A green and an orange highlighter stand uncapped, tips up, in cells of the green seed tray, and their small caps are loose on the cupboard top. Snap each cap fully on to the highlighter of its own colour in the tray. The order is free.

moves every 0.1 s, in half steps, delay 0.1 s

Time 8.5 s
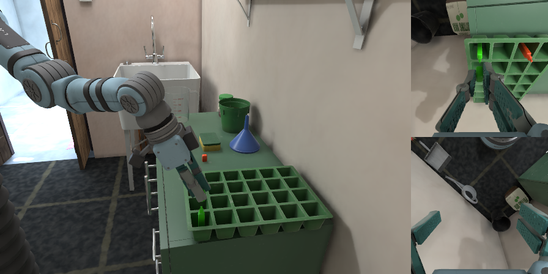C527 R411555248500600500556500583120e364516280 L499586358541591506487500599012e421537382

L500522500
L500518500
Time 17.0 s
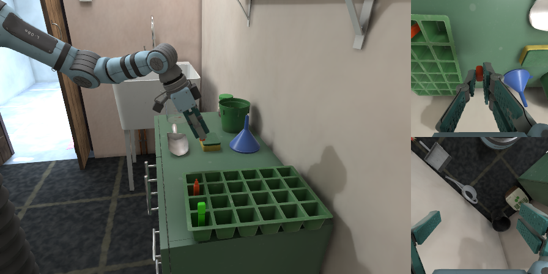C527 R411555248500600500556500583120e364516280 L498581417542591507484500599012e418540434

L492500397498504499500
L492498404
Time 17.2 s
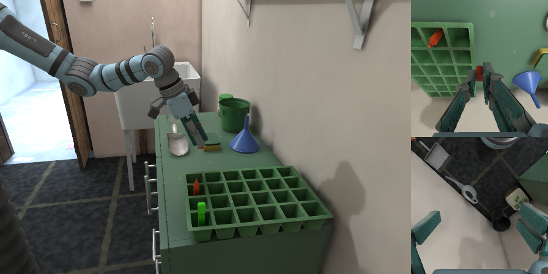C527 R411555248500600500556500583120e364516280 L498581405542591507485500599012e419543425

L492500413
L493504427500502500500
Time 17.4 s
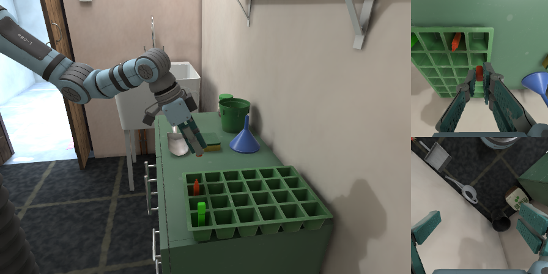C527 R411555248500600500556500583120e364516280 L497581395542591506486500599012e420546416

L494510441
L496514463
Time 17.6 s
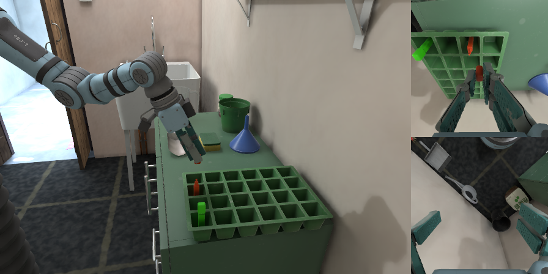C527 R411555248500600500556500583120e364517280 L496582387542591506487499599012e419546409

L498514483498502499500
L499510493
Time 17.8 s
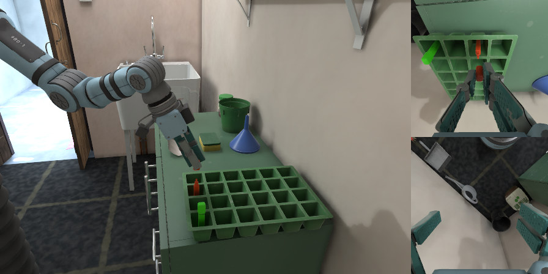C527 R411555248500600500556500583120e364517280 L496584384542591506487500599012e419547405

hold
hold
